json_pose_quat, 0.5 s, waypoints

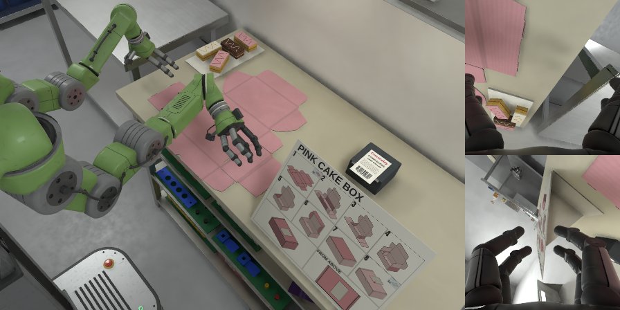R 576 -251 1042, -11 -94 -33, 80 11 -58, 46, tips 18 -36 146, 18 26 146, -18 26 146, -18 -27 146. L 636 344 956, 29 0 -96, -33 94 -10, 126, tips 18 100 127, 18 -102 129, -18 -102 129, -18 102 129. Base. Camera 64 -734 1958, 41 45 -79, 75 -66 2
{"right": {"position": [0.576, -0.251, 1.042], "rotation": [0.221, 0.399, 0.712, -0.534], "gripper": 0.046, "thumb": [0.018, -0.036, 0.146], "index": [0.018, 0.026, 0.146], "middle": [-0.018, 0.026, 0.146], "ring": [-0.018, -0.027, 0.146]}, "left": {"position": [0.636, 0.344, 0.956], "rotation": [0.145, -0.173, 0.974, -0.023], "gripper": 0.126, "thumb": [0.018, 0.100, 0.127], "index": [0.018, -0.102, 0.129], "middle": [-0.018, -0.102, 0.129], "ring": [-0.018, 0.102, 0.129]}, "base": [0.000, 0.000, 0.000]}

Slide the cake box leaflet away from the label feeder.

{"right": {"position": [0.611, -0.286, 1.054], "rotation": [0.288, 0.416, 0.646, -0.572], "thumb": [0.018, -0.031, 0.147], "index": [0.018, 0.031, 0.146], "middle": [-0.018, 0.031, 0.146], "ring": [-0.018, -0.031, 0.146]}, "left": {"position": [0.676, 0.335, 0.951], "rotation": [0.173, 0.001, 0.985, 0.000], "thumb": [0.018, 0.101, 0.126], "index": [0.018, -0.103, 0.128], "middle": [-0.018, -0.103, 0.128], "ring": [-0.018, 0.103, 0.128]}}
